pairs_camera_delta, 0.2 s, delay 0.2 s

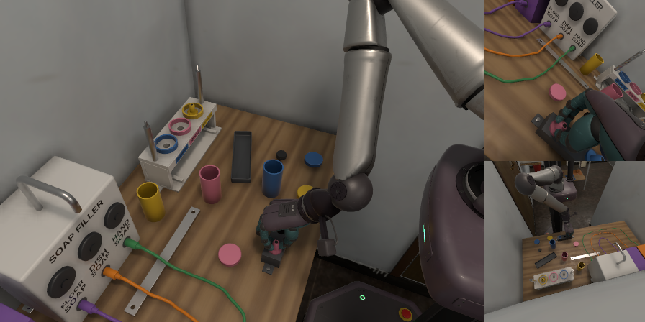R 75 184 750, -1 68 73, -98 -16 14, 9, tips 15 32 124, 24 55 125, 7 57 125, -10 40 65, -21 39 59. Base. Camera 735, 0 -68 -73

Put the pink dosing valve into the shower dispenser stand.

position x=+0 y=-10 z=-10 grip=-9 thumb thumb_x=+1 thumb_y=+8 thumb_z=-2 index index_x=-1 index_y=-3 index_z=-1 middle middle_x=-1 middle_y=-4 middle_z=-2 ring ring_x=+0 ring_y=+0 ring_z=-5 little little_x=+1 little_y=+0 little_z=-4 | base forward=+0 left=+0 turn_left=+0.0
